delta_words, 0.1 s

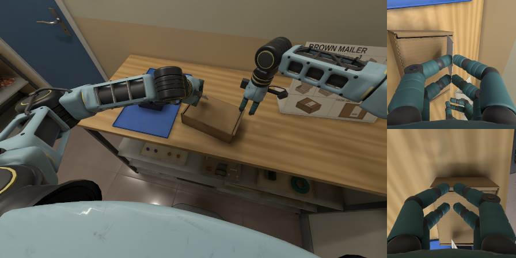R 209 438 373, 1 100 2, -47 2 -88, 5, tips 19 -10 131, 19 11 131, -19 10 131, -19 -10 131. L 7 388 410, 28 71 64, 29 -70 65, 0, tips 19 8 129, 19 -5 128, -19 -6 128, -19 6 128. Base. Head 14 57. Camera 1427, 0 84 54, 100 0 0

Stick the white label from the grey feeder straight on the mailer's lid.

R right 0 open 1t500500500i500501499m500500500r500500500 L right 63 down 1 near 12 cw 3 tipright 1t500497499i500503499m500505498r500493497 B500500500
